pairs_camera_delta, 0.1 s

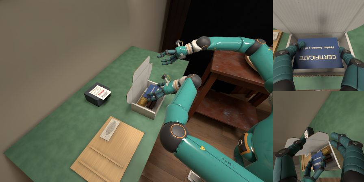R 162 -199 773, -87 26 42, 48 19 86, 67, tips 0 -43 146, 12 41 146, -12 41 146. L 102 1 736, -68 19 71, 51 -57 64, 102, tips 0 64 145, 12 -44 148, -12 -67 145. Base. Camera 641, 2 -69 -73

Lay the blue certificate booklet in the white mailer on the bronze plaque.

R: position x=+0 y=+0 z=+0 grip=+1 thumb thumb_x=+0 thumb_y=+0 thumb_z=+0 index index_x=+0 index_y=+0 index_z=+0 middle middle_x=+0 middle_y=+0 middle_z=+0 | L: position x=-16 y=+15 z=+26 rotation rx=-1.4 ry=+1.9 rz=-1.9 grip=-15 thumb thumb_x=+0 thumb_y=-14 thumb_z=+2 index index_x=+0 index_y=+0 index_z=+0 middle middle_x=+0 middle_y=+26 middle_z=+3 | base forward=+0 left=+0 turn_left=+0.0
